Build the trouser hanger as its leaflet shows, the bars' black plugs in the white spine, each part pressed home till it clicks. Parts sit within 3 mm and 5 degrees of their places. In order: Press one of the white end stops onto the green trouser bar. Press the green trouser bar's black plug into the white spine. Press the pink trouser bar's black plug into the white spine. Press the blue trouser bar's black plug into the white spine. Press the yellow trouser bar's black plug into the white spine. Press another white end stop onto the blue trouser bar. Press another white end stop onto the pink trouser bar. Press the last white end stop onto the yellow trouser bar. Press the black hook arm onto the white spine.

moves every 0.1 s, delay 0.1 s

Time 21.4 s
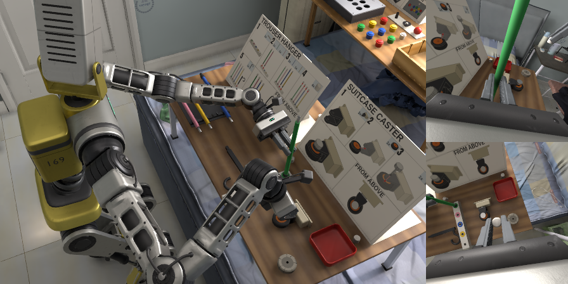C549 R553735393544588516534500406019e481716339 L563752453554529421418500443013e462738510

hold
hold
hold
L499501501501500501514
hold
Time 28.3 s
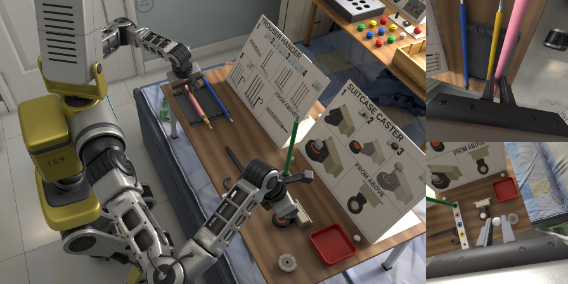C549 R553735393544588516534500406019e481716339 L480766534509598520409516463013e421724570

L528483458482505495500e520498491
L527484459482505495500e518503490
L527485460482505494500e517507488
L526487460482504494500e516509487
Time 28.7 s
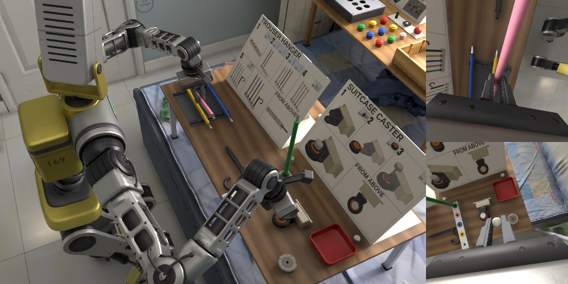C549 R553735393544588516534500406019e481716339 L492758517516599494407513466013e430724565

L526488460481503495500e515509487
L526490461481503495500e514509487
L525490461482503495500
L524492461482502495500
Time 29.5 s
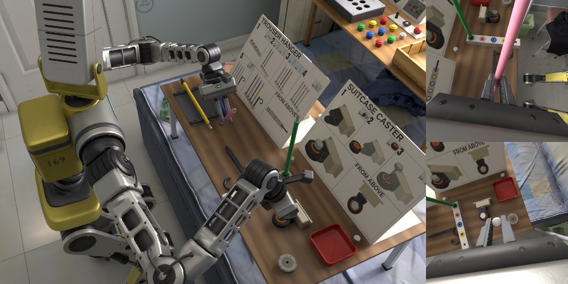C549 R553735393544588516534500406019e481716339 L514750484527578443406509468013e443734552

L524496464481499495500
L524497465482499496500
L524498465482499497500
L523499466482498497500
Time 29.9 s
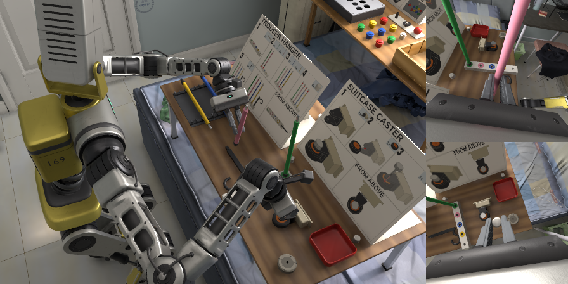C549 R553735393544588516534500406019e481716339 L524748468531558424406506466013e447741542

L522499469483498497500
L520501475487498498500
L517502481491498499500
L514503487495499499500
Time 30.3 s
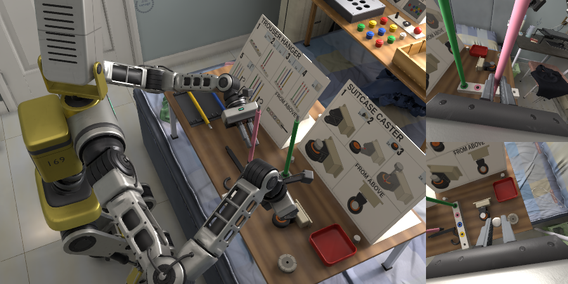C549 R553735393544588516534500406019e481716339 L534748455535537414407501463013e451747529

L511503492497500499500
L508502496
L506502499
L503501500
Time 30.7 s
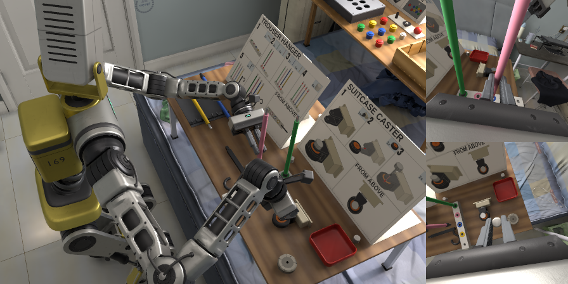C549 R553735393544588516534500406019e481716339 L539749451536532412407499462013e453748524

hold
hold
hold
hold
L509501498
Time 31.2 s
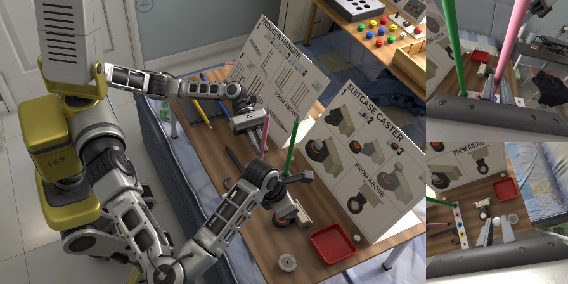C549 R553735393544588516534500406019e481716339 L540749451536532412407500462013e453747523

L518502496500499500500
L523502494
L523504494
L517505496
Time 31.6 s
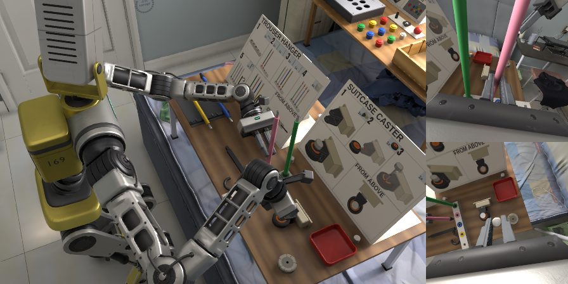C549 R553735393544588516534500406019e481716339 L547750449536532412408499462013e457743518

L509505498
hold
L501501500
hold
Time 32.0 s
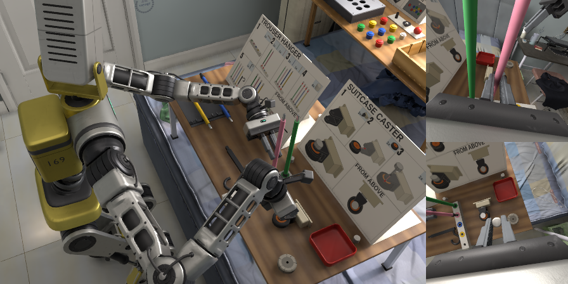C549 R553735393544588516534500406019e481716339 L551752449536532413408500461013e460740513

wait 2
L500501500
L501502499
L501504499
L500505500
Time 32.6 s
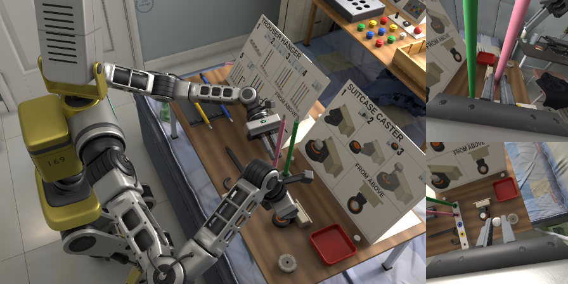C549 R553735393544588516534500406019e481716339 L551752448536532413408500461013e460740513

L500506500
L500506500
L500505500
L500506501
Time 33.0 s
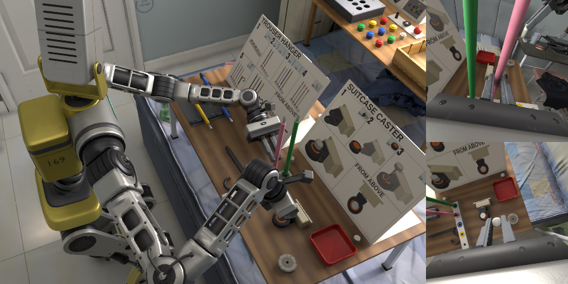C549 R553735393544588516534500406019e481716339 L551755448536532413408500461013e460740512

L500506500
L500506500
L500505500
L500505500
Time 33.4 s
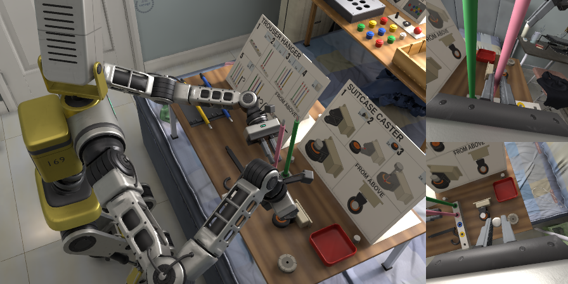C549 R553735393544588516534500406019e481716339 L551757448536532413408500461013e460741511

L500506500
L500506500
L500509501500500500500
L500511500
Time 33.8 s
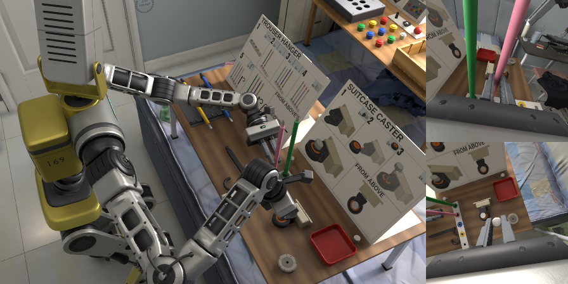C549 R553735393544588516534500406019e481716339 L551758448537532412408500461013e460741511

L500513500
L500515500
L500517500
L501501500501500501500
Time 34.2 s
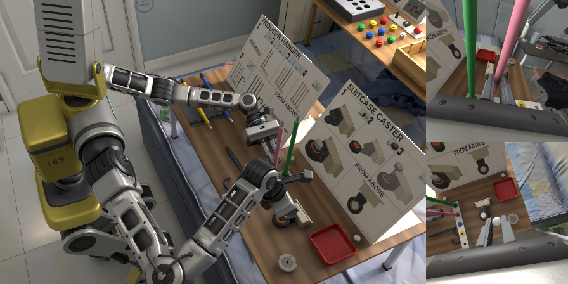C549 R552735393545588516534500406019e480716339 L551759448537530412408500462013e460741510

hold
hold
hold
hold
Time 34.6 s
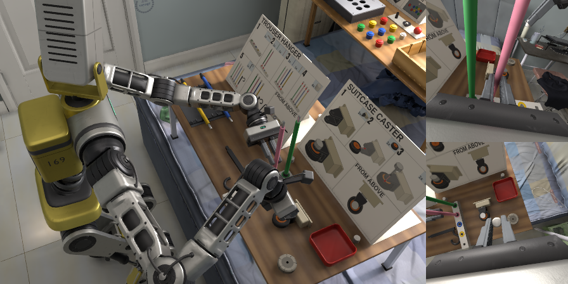C549 R553735393544588516534500406019e481716339 L551759448537530412408500462013e460741510

hold
L499502500501500501514
hold
hold
hold
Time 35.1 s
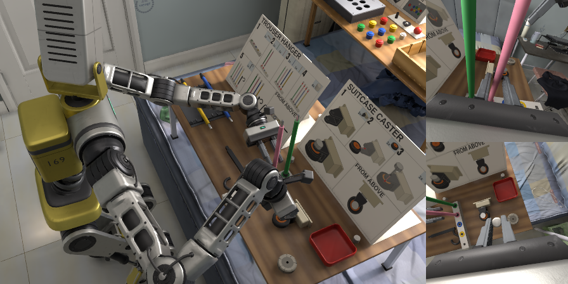C549 R553735393544588516534500406019e481716339 L551759448536531412408500462027e460742510

L499499505
L495499513501500500500
L490501523503500501500
L486502531505499502500
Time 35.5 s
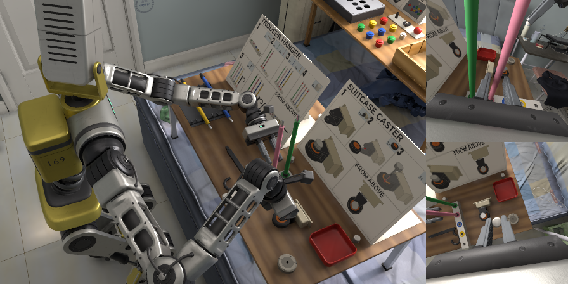C549 R553735393544588516534500406019e481716339 L550759451536532413408500462027e459743513

L483503537509499503500
L481505541513499504500
L481505542516499505500
L481506541517498506500e489490536
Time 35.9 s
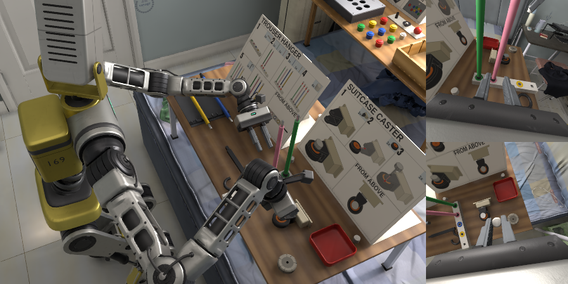C549 R553735393544588516534500406019e481716339 L543760466536544418408501460027e453746526

L481507541518498506500
L480507542518499506500
L480506542518499506500
L480505542518498506500
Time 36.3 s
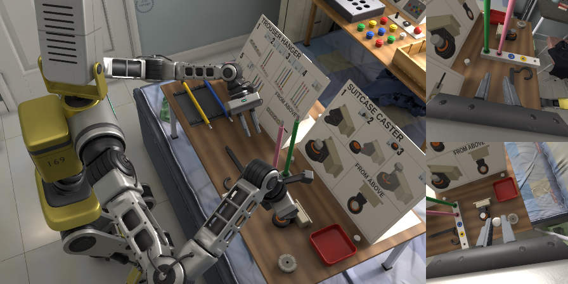C549 R553735393544588516534500406019e481716339 L535763483534567434409504458027e448741540

L480505542519498506500
L480505542519498506500
L480505542518498506500
L480505543518498506500e491483518
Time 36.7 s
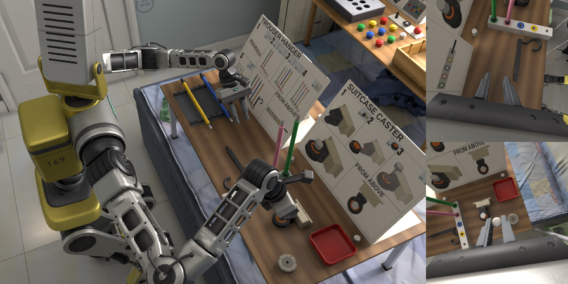C549 R553735393544588516534500406019e481716339 L526765501529585456410508457027e444736550

L479505543519498507500
L479504543519498507500
L480504543518498506500
L480503543518498506500
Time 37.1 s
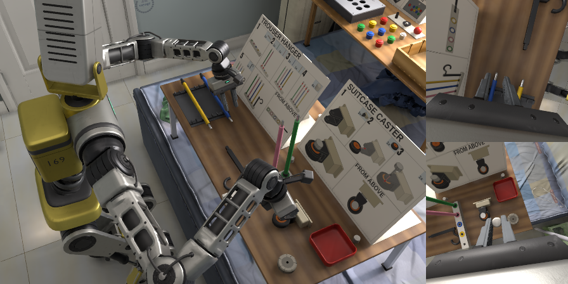C549 R553735393544588516534500406019e480716339 L517767520522596481411512457027e440730557

L479503543518498506500
L479502543519499506500
L479502543518498506500
L480502542518498506500e491490509
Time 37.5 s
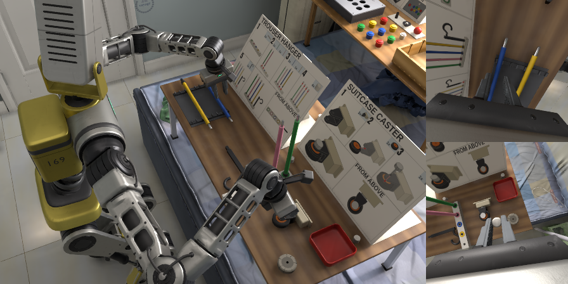C549 R553735393544588516534500406019e480716339 L508769538514599508411516458027e435726562

L482503538516498506500e491491508
L485504531514499505500
L489507522510499503500
L493509514506499502500
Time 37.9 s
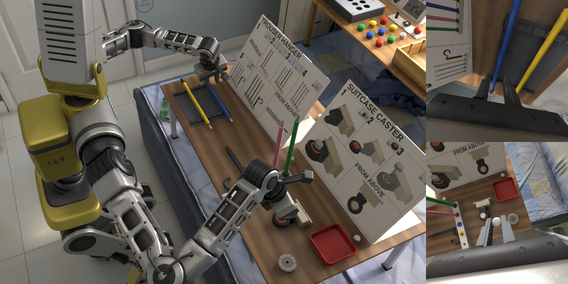C549 R553735393544588516534500406019e480715339 L500770554505595531410518460027e431723565

L496509507503499501500
L499507503
L500505500
hold
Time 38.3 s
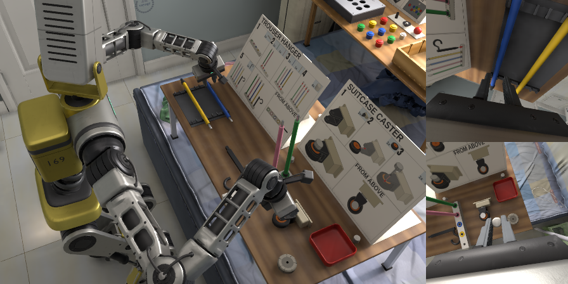C549 R553735393544588516534500406019e480715339 L498773558503593537410519460027e430724565

hold
hold
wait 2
L501505500
L503511501
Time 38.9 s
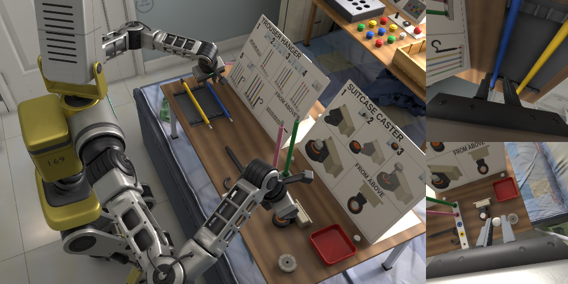C549 R553735393544588516534500406019e480715339 L499774558503593537410519460027e430725565

L504517501
L504519501
L503519502
L502516503
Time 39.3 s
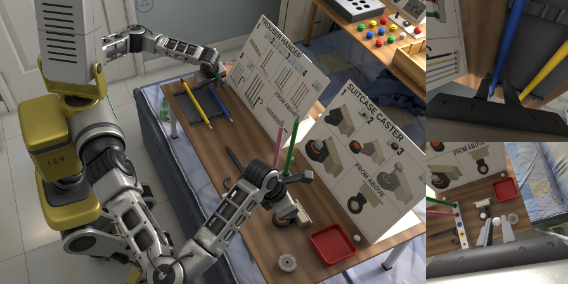C549 R553735393544588516534500406019e480715339 L500781558503593536411519460027e431727564

L501512502
L501508501
L501504501
hold
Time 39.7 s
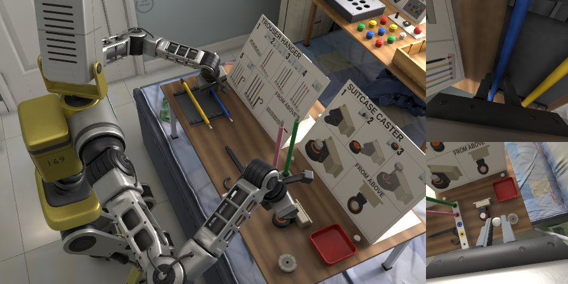C549 R553735393544588516534500406019e480715339 L501786559503593536410519460027e431729563

L500500500
hold
L500500500500500500473
hold
hold
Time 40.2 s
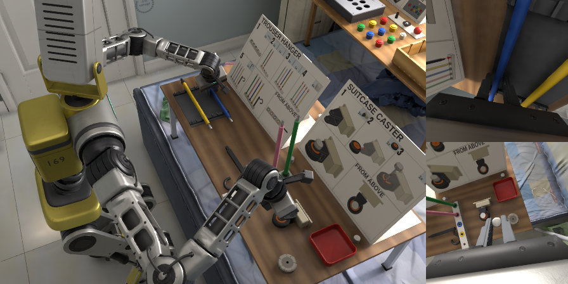C549 R553735393544588516534500406019e480715339 L501786559503593537410519460013e431730563

hold
L500498500
L500491500
L500481499e500489504
L501472495498500500500
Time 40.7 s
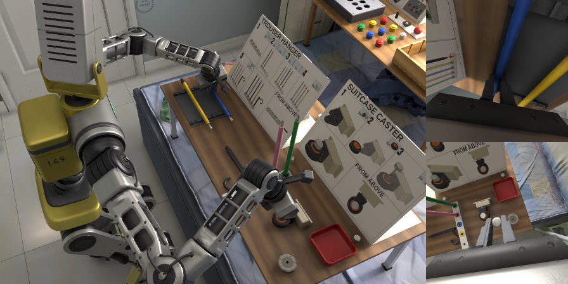C549 R553735393544588516534500406019e480715339 L501783559503593536410519460013e431729563

L502467489496501499500
L505466479492501498500
L506468471489501497500
L508472462486501495500
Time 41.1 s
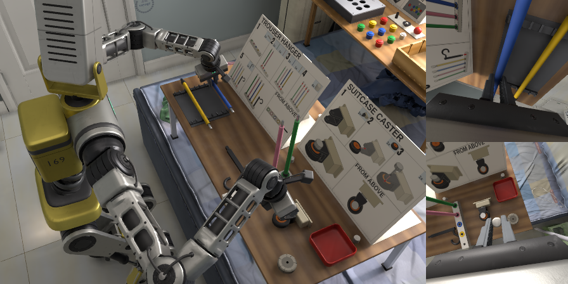C549 R553735393544588516534500406019e480716339 L502770553506596529410518459013e432724564

L509476456484502495500
L510478453482502495500e508498495
L511478452481502494500e508499495
L511477453482502494500e508501494
